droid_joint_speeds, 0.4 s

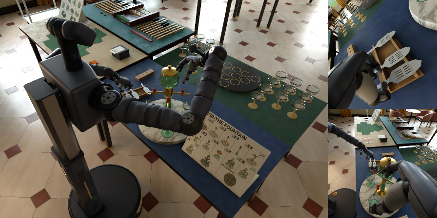R joints 103 69 -77 92 137 -91 -13, 430 -281 521, -42 27 -87, 54 84 0, 80, tips 15 -1 125, 24 94 125, 6 94 125, -10 41 66, -22 39 59. L joints 19 57 -51 104 29 -42 39, 483 281 50, 0 0 -100, -97 23 0, 12, tips 18 -27 107, 18 -66 108, 6 -43 74, -10 -40 66, -22 -39 59. Torso joints 776. Base. Camera -286 -869 1193, 51 50 -70, 71 -70 2

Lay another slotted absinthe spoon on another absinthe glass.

[0.00, 0.00, 0.00, 0.00, 0.00, 0.00, 0.00, 0.16, 0.000, 0.000, 0.000, 0.000, 0.000, 0.000, 0.000, 0.000, 0.000, 0.000, 0.000, 0.000, 0.000, 0.000, 0.000, -0.06, -0.15, -0.02, -0.24, -0.12, 0.14, -0.01, 0.91, 0.000, -0.013, 0.000, 0.000, 0.010, 0.000, 0.000, 0.000, 0.000, 0.000, 0.000, 0.000, 0.000, 0.000, 0.000, 0.000, 0.000, 0.000, 0.000]
